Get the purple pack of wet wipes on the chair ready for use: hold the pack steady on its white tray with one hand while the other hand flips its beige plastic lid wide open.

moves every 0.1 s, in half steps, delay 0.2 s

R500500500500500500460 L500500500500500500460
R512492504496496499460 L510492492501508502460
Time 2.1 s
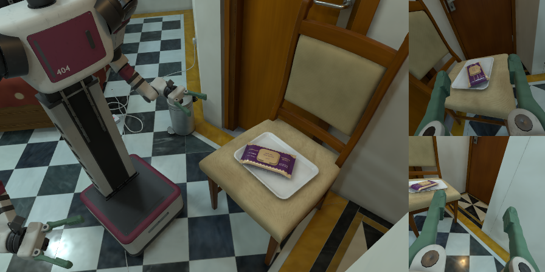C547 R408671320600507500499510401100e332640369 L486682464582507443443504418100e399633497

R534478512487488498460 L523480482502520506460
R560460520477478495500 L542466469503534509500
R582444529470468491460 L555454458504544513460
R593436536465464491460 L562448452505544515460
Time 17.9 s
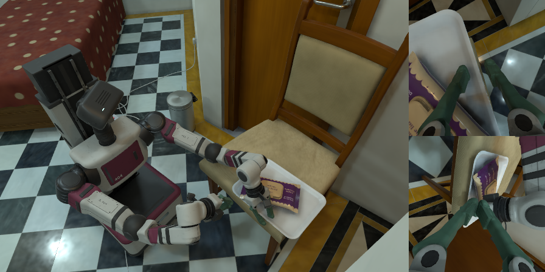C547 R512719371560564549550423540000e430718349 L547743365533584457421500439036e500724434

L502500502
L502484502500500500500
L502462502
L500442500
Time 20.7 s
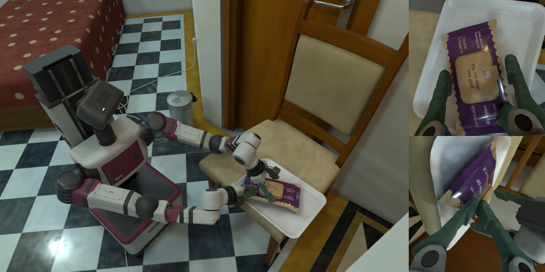C547 R538734391577549541539413532000e437717368 L558734392557580482469500405092e504724446

L500506500500498500500
L500506500
L500506500500500500500
L500506500500500502472
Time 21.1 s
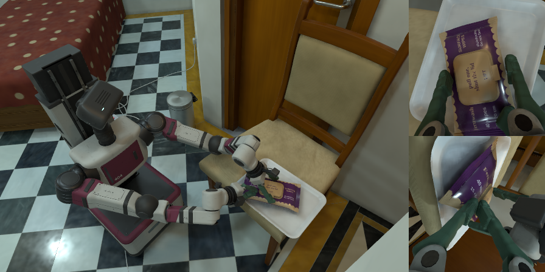C547 R538734391577549541539413531000e437717368 L557735392558580482470500405092e503726446

hold
hold
hold
hold
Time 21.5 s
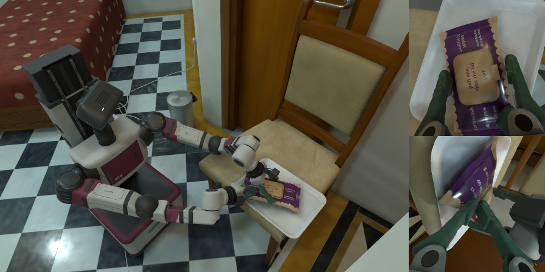C547 R538734391577549541539413532000e437717368 L558735392558580483470501405091e503726445

hold
R500508500
hold
hold
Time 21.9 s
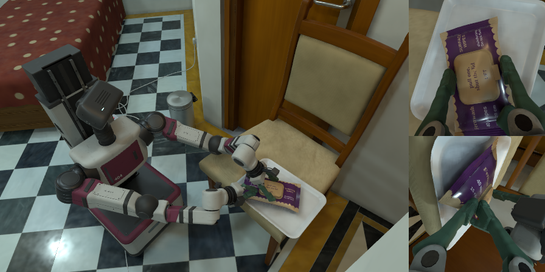C547 R538734391577549541539413532000e437717368 L557735392558580482470500405074e503725446

hold
hold
hold
L502504498491500504500
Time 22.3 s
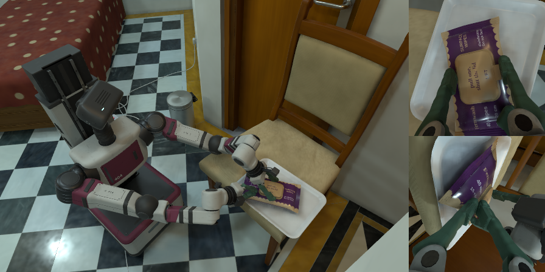C547 R538734391577549541539413532000e437717368 L557735392558580482470500405074e503725446

L502500500481500508500
L502494502469500510500
L502490502462500514500
L503488504460500514500
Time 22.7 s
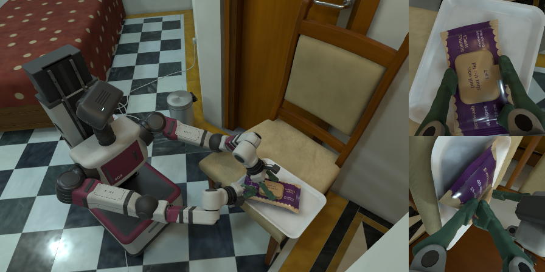C547 R538734391577549541539413531000e437717368 L558733392554579471470486406074e505725451

R502508500 L503488505458500514500
L504488507460500512500
L504488507462500512500
L503490505467500511500
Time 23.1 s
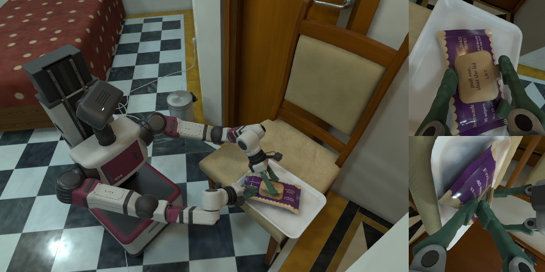C547 R538734391577549541539413531000e437717368 L558730393547571448473455415073e505725463

L503492505475500509510
L501496504487498505506
hold
hold
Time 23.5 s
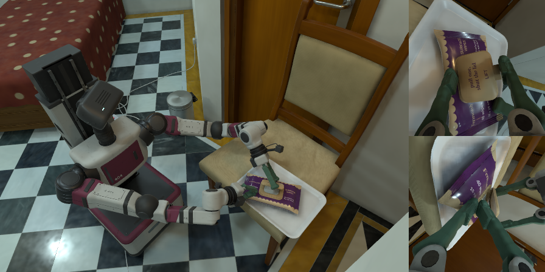C547 R538734391577549541539413532000e437717368 L559728395543563435476439425073e505726470

hold
hold
L502504500502500500503
L498504502516500497500
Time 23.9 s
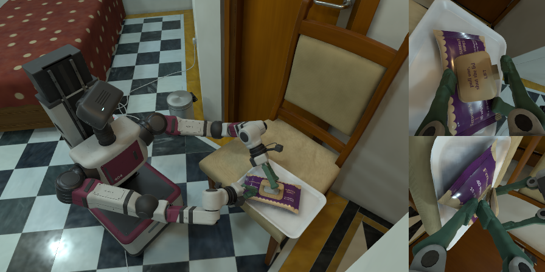C547 R538734391577549541539413532000e437717368 L558728395543563435476439425079e505726470

L495506503529500492507
L496506499538500488500
L499508496546500485500
L499508496550500484500
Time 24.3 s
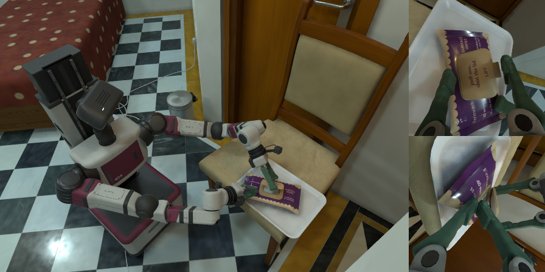C547 R538734391577549541539413532000e437717368 L557728395546570445474452416083e505725467

L499510496548500486500
L499510494542500488500
L499508496536500489500
L501496506523498493500
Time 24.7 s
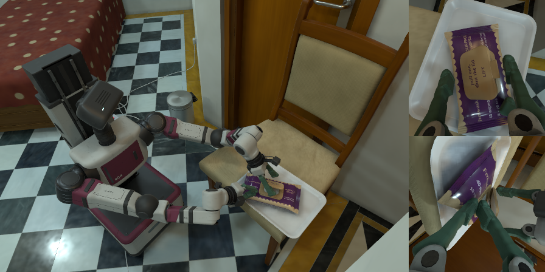C547 R538734391577549541539413531000e437717368 L557730394555580475470492405086e505723450

L505482517
L509470525500500500500
L510464529
L513462534
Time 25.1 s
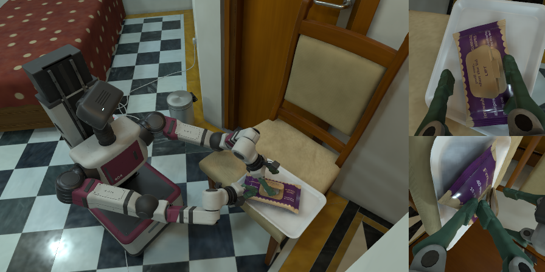C547 R538734391577549541539413531000e437717368 L558727397558580484470502405086e505720449

L514466540
L515480544
L515494546500500500482
L514504542
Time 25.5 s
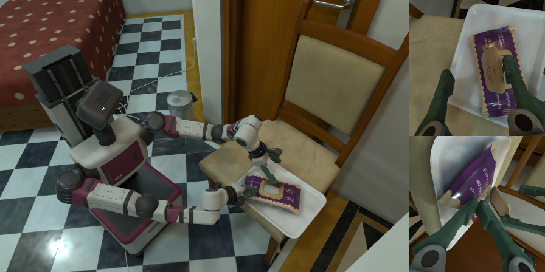C547 R538734391577549541539413531000e437717368 L560720405558580483470502405086e507716453

L511508533500500500466
L507510527
L507514525500500500468
L509520525
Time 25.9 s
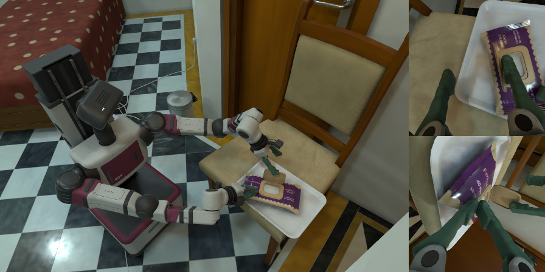C547 R538734391577549541539413531000e437717368 L563721414558580483470502405074e508715463

L511524526
L509526525
L506526521
L505520513
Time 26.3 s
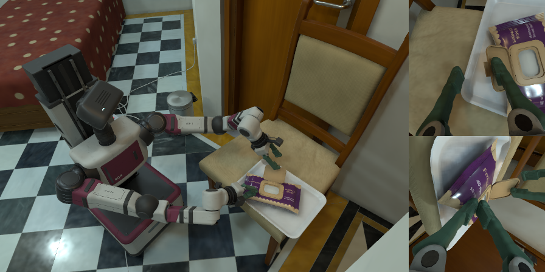C547 R538734391577549541539413531000e437717368 L565725419558580483470502405050e507717469

L504514507
hold
L502504500
hold
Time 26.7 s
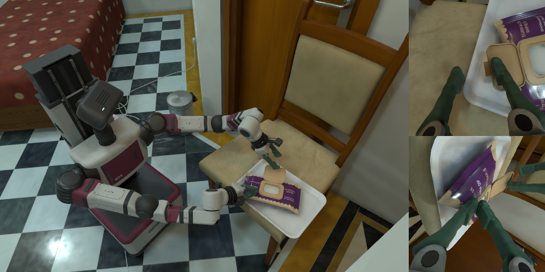C547 R538734391577549541539413531000e437717368 L565728422558580483470502405050e506718472

hold
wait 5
R498496498 L502490498
R496486499 L499478494
R489474494 L496466489
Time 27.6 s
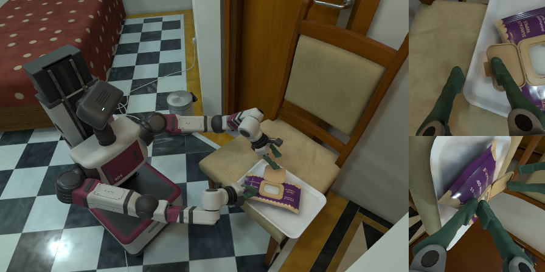C547 R538734391577550541539414532000e437717368 L566728421558580483470502405050e506718472

R482470489 L495458485
R472474483 L491456477
R464478481500498502540 L489464465502500502488
R460480475501496504540 L488486437501512504500
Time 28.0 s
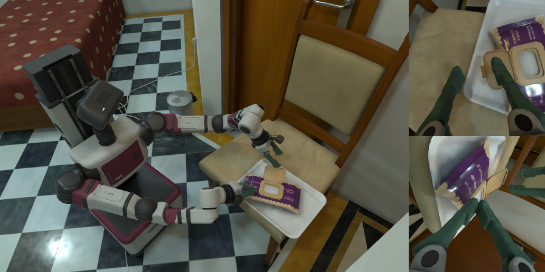C547 R534728389577550541539414532000e436721366 L565719418558580483470502405050e508713466

R464482471500494508540 L486508411499524506500
R463484469498492513540 L485520395501528506500
R461482467498490513540 L482522389501530506500
R461482467500490510540 L480522388499530504500
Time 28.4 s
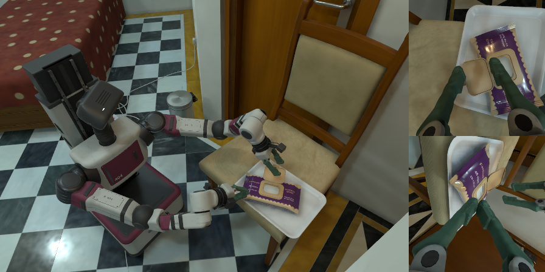C547 R526724383572554543543416534006e434723360 L562719400551582476456501410038e507712452

R459484467498492511540 L478522388499530504500
R459484467498492513536 L476524389500530502500
R459484469498492513500 L475522393500528500500
R466488474498494509500 L479516416500522498500
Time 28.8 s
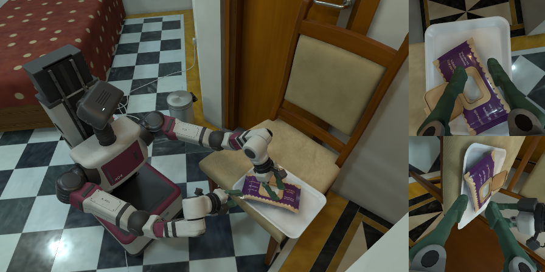C547 R517721375565560547548420537041e431720353 L557725375541585466437500423038e503709435

R478492482499496504500 L485510444499514496500
R488494492501496504500 L494506471498508498500
R496498499500498502500
L500500500
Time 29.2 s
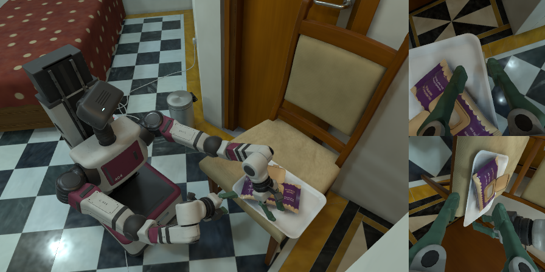C547 R512719371560564549550423539060e430718349 L553727361537584462428500431038e499705427

hold
L500502500
L502518502
L502534502500498498500
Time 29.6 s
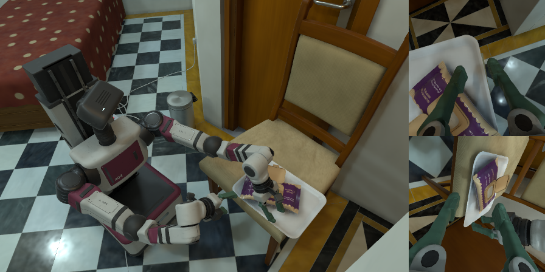C547 R511719371560564549550423540060e430718349 L553728361537584461428500431038e500705427

R502500500 L500546500
L500550500
L500544500498500500500
L500536500
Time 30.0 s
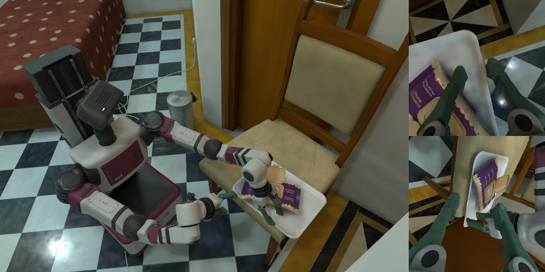C547 R512719371560564549550423540060e430718349 L554737361538584461428501430038e499713428

L500526500
L500516500
hold
hold
